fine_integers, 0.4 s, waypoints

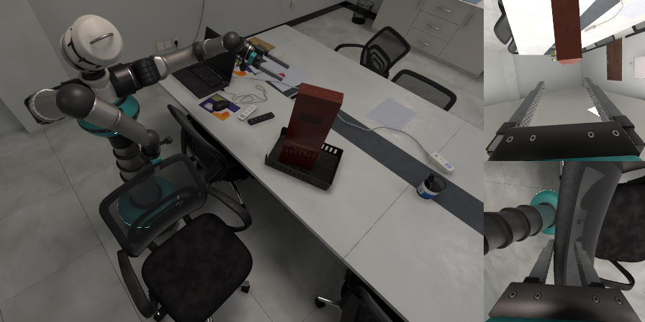R 238 31 894, -18 -3 -98, 98 2 -18, 40. L 395 572 1251, 85 44 -28, -46 89 0, 80. Camera 938 -157 1811, -43 44 -79, 65 76 7
23792,3109,89445,-21137,-21625,2279,3982,39467,57195,125092,-4414,18137,3329,8000

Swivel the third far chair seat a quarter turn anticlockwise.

24191,-4707,89359,-18529,-23981,2709,93,39505,57166,125117,-4415,18139,3336,8000
